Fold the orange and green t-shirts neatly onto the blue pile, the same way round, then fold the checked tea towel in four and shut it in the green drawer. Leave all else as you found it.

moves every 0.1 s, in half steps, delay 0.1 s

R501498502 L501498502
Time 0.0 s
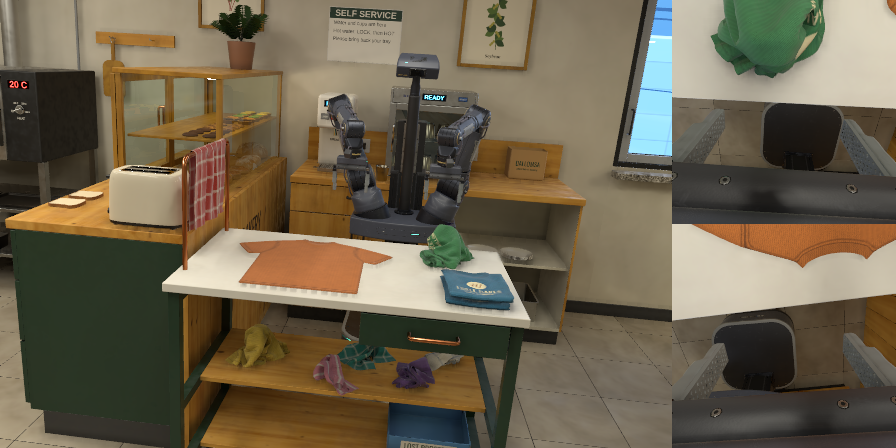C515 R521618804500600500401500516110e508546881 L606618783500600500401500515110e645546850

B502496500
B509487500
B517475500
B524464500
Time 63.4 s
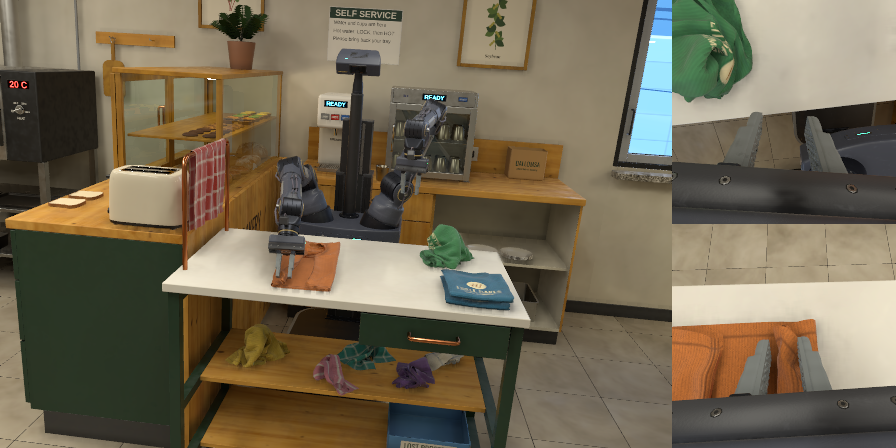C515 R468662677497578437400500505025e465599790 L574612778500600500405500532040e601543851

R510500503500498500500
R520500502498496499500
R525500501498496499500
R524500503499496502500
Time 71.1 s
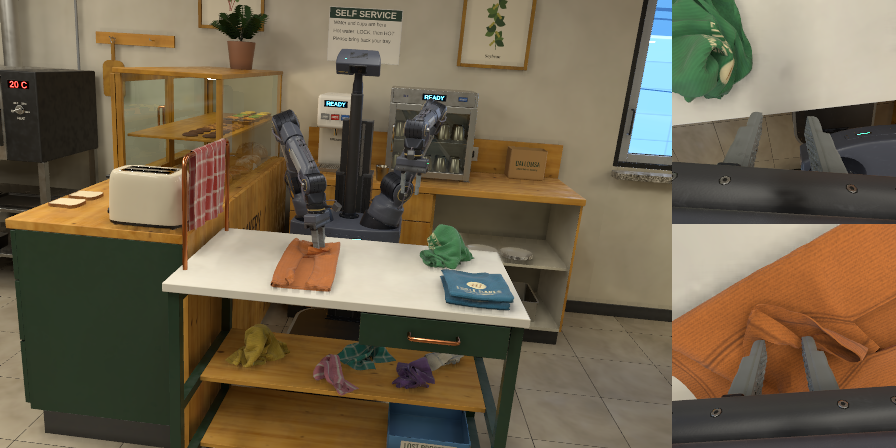C515 R496662755512599494455500411030e458560816 L574612778500600500405500532040e601543851

R532500490
R532500490500500500503
R532498490
R534498489
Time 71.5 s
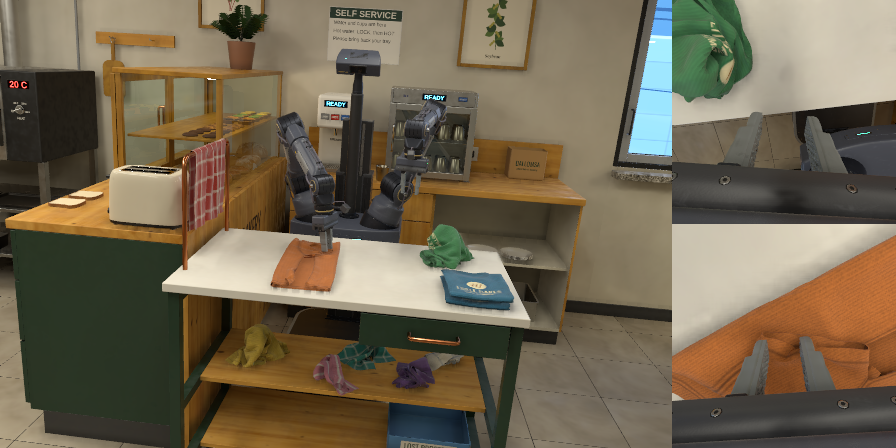C515 R502662753512599494455500411029e461562814 L574612778500600500405500532040e601543851

R530494490
R518474495
R504450499
R499436502498500499500
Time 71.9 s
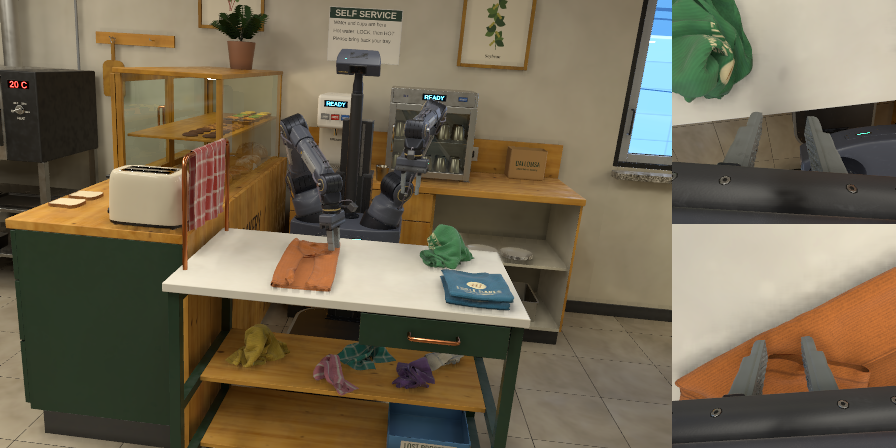C515 R508659751512599494455500411032e465562812 L574612778500600500405500532040e601544851

R499444504
R499464502
hold
R498498501
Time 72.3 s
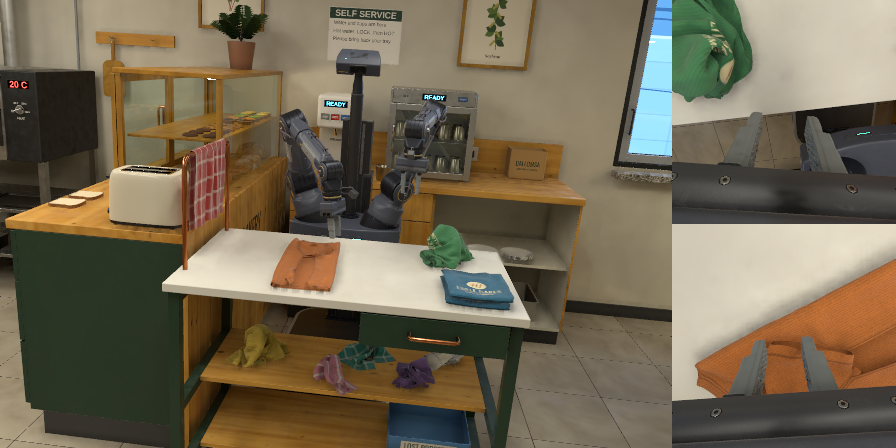C515 R508649751512599494455500411032e464559816 L574612778500600500405500532040e601543851

hold
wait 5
R482490503500514500500
R465480505502528501503
R459476505502532501500
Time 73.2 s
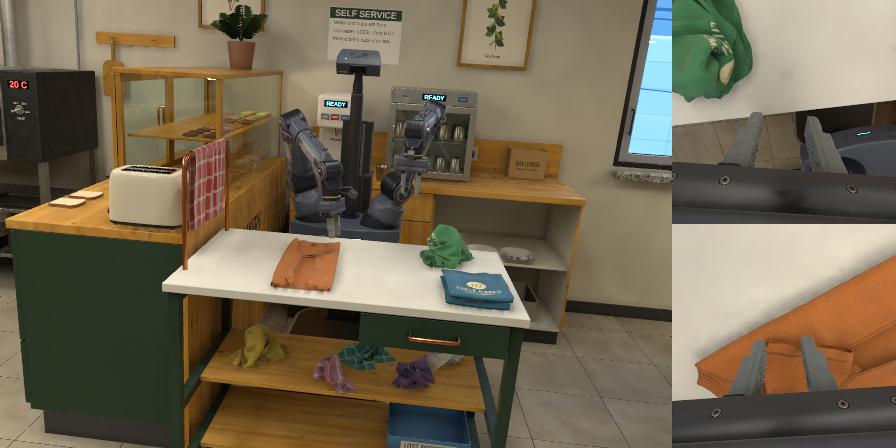C515 R506648751512599493451500413032e463558817 L574612778500600500405500532040e601543851

R459476505500532500504
R459476505500534500500
R459474505502534501500
R459474505502532501500
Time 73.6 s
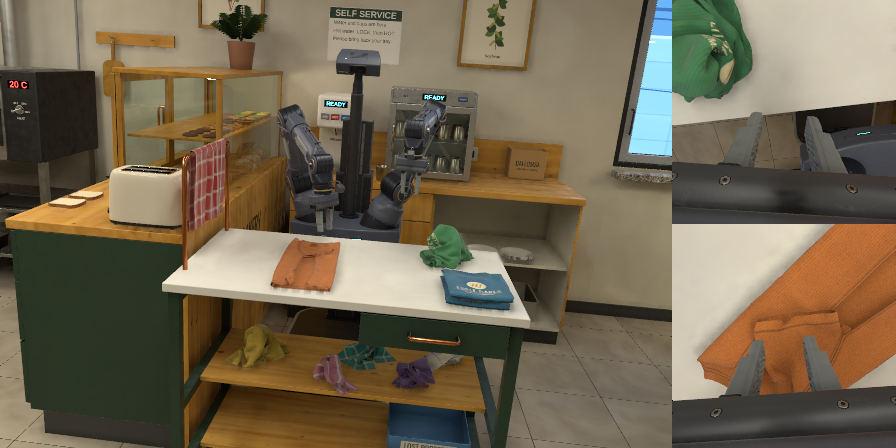C515 R496643752510599491429501430036e460554824 L574612778500600500405500532040e601543851

R459476505502532501500
R459476505501534502500
R459476505501534502504
R459476505502532501500
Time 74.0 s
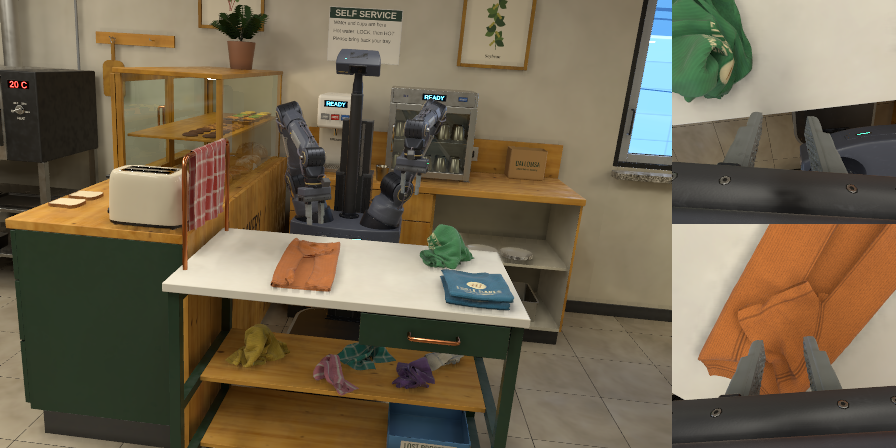C515 R489638753507599491415501447036e459552827 L574612778500600500405500532040e601543851

R459478505500532500505
R461476505500532500500
R461476505502532501506
R461476505502532501500
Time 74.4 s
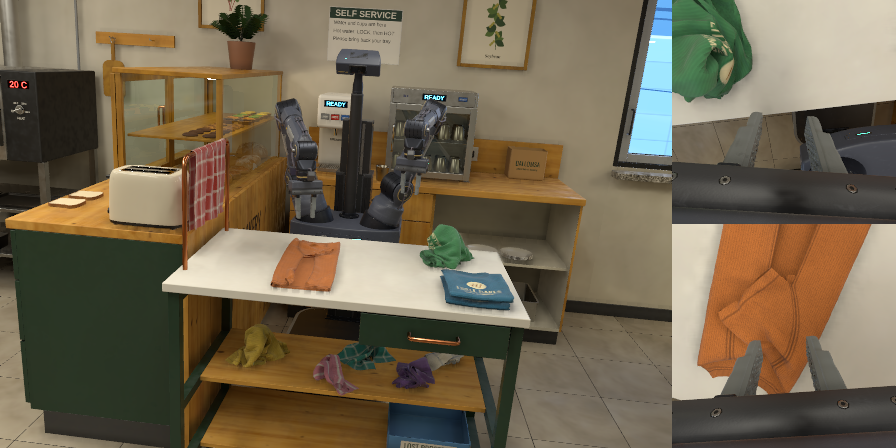C515 R480633754504599490405501470041e457550831 L574612778500600500405500532040e601543851

R459476505501534502500
R461476505501532502500
R459476505502534501503
R459476505500532500500
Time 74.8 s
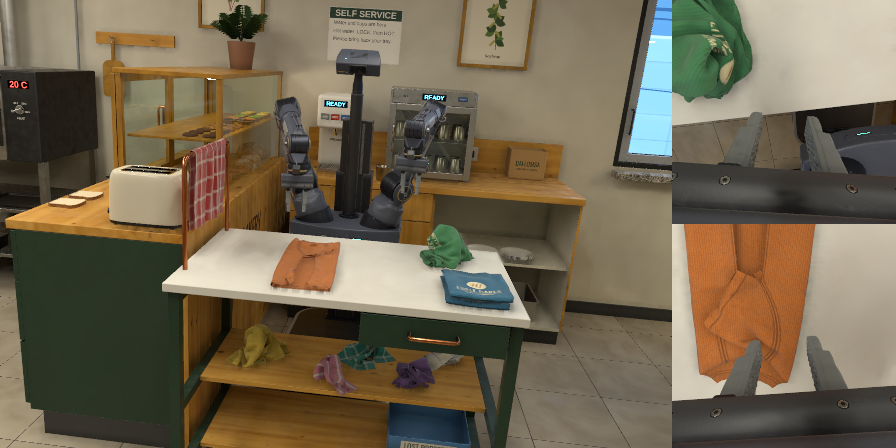C515 R471628754501600491400500494042e456548834 L574612778500600500405500532040e601543851

R461478505500530500500
R478486504502520501500
R493494502
hold
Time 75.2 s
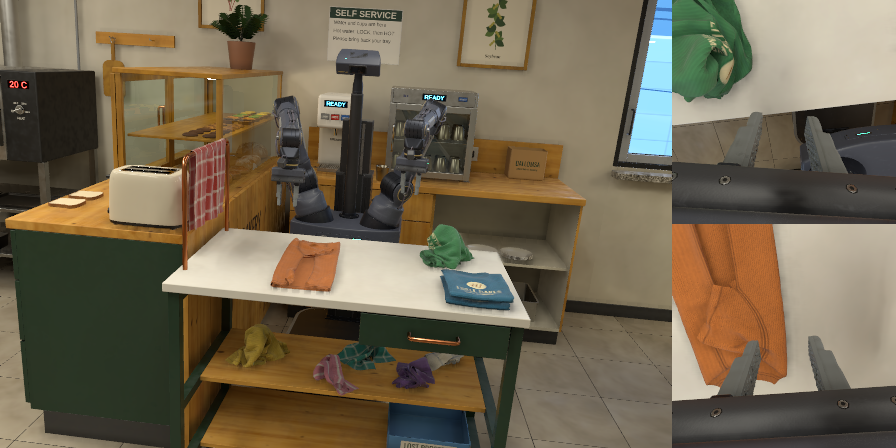C515 R464624755499600491401500515045e456547836 L574612778500600500405500532040e601543851

hold
R497506480494496500500 L474512468495502503500
R496514457490492499497 L450524434490502505500
R495520446490492499500 L440528418488502505500
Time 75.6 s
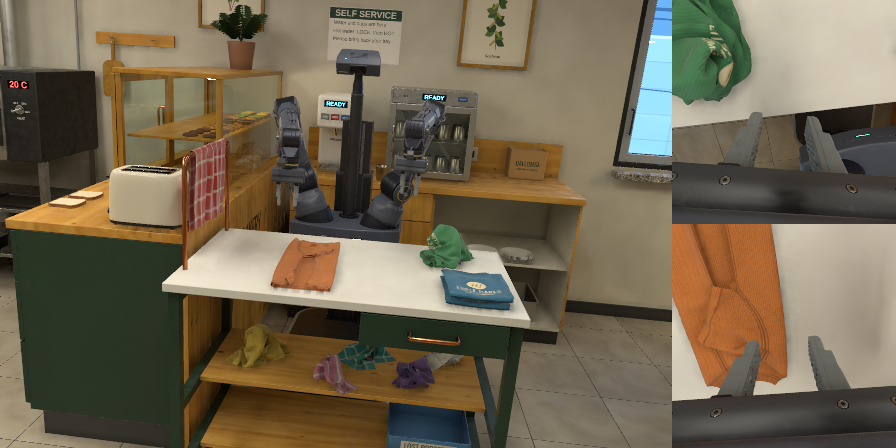C515 R464625752499599489401500514045e456549833 L570614773498600498406499533040e593542846

R496518449489492501500 L442528419486504504500
R495516451487492501500 L442528421486504504500
R495516451487492501500 L440528418486502506500e428506440
R496516449488492499500 L440528418486502506500
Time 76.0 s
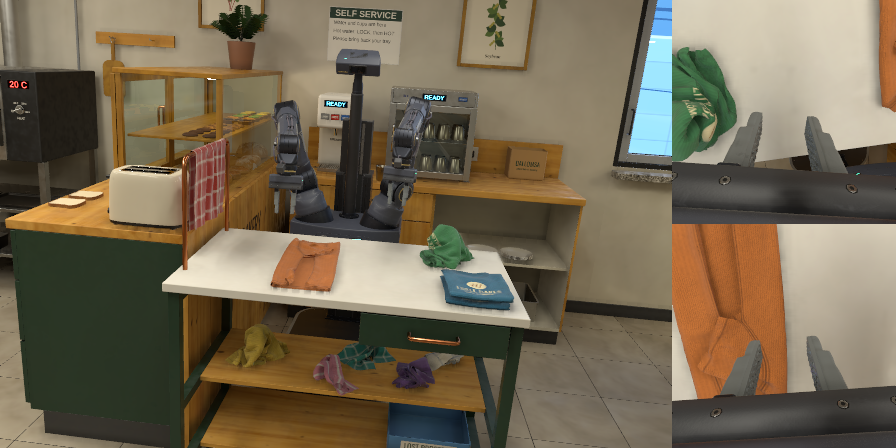C515 R463629742500598482400501508042e456552828 L559620758496599491406499535040e581541837

R496516449490492499500 L442528419486504504500
R496516449489492501500 L442528419486504504500
R497516451487492501497 L442528421488502507497
R497516451488492499500 L442528421488502507500
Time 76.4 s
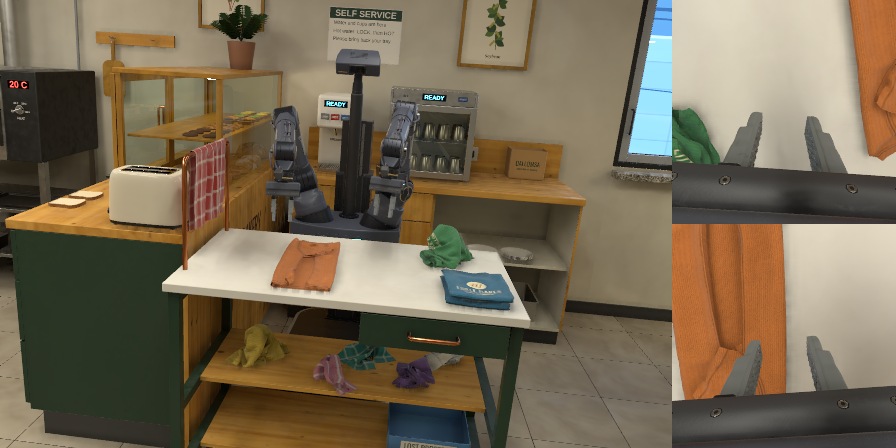C515 R461633730501597475400501502042e456556821 L546626740492598482407500537040e568545824

R496516449488492499500 L442528419486504506500
R496516449489492501500 L442528419486504506500
R498516449489492501500 L442526421486502504500
R497516451488492499500 L444526421486502504500
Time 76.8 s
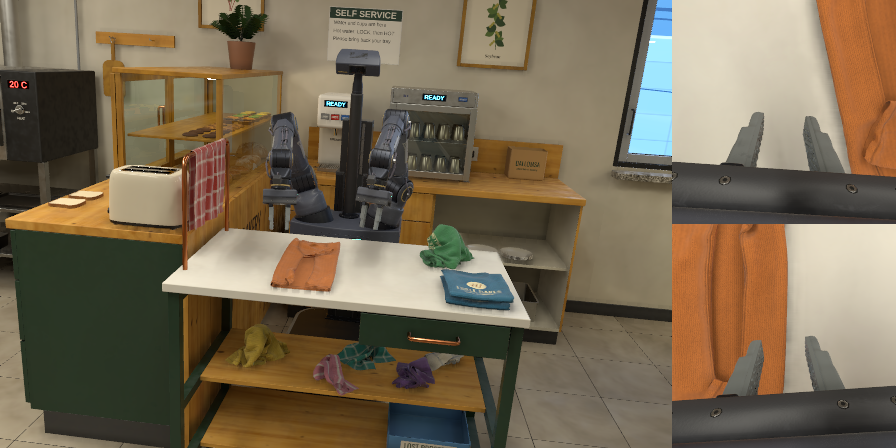C515 R460637719503594467400501496039e455562814 L533633722487595473408499540037e559552810

R497516451488492499500 L442526421486504506500
R495516451489492501500 L444528419486504506500
R495516451489492501497 L444528419486502504500
R496516449487492501500 L442526421488502505500
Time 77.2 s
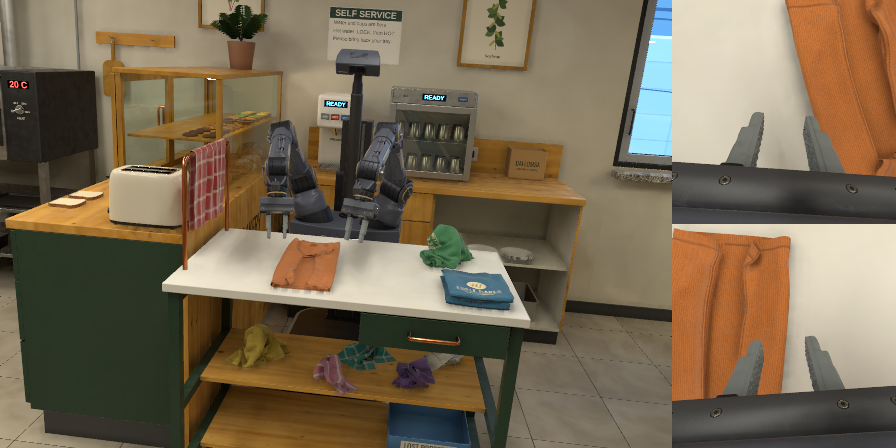C515 R459641707505591460401501489039e455569808 L520639704483592465409499542037e551564798

R497514453490492499500 L444524426488504507500
R500508473494496500500 L468516453
R500502494 L492502485
R503496503498500499500
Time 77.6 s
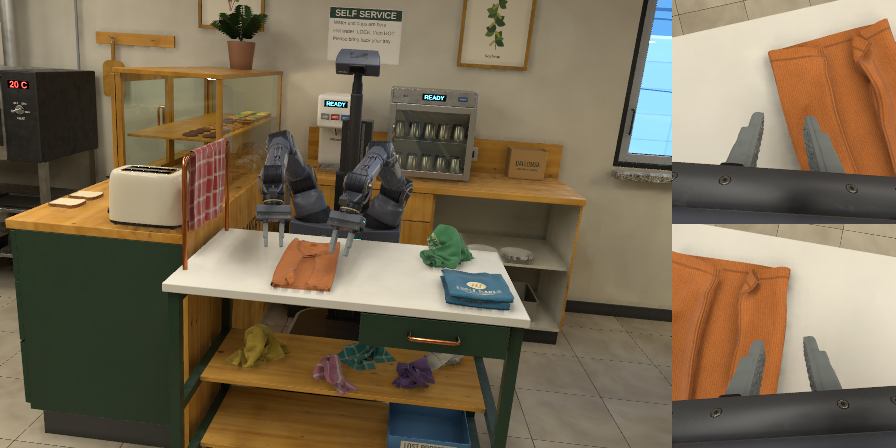C515 R458644698507589454401500484036e454577802 L509645690479589459410499544037e545579788

hold
L499498502
hold
hold
hold
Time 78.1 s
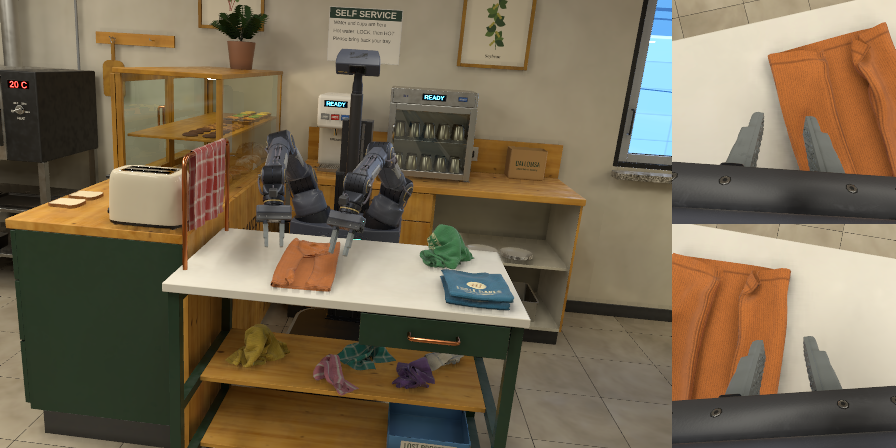C515 R459644698507588454401500484036e454577802 L509645690479589458410499544037e545579788

hold
hold
R504496501
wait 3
R508516473490496497500 L492516477491502504500
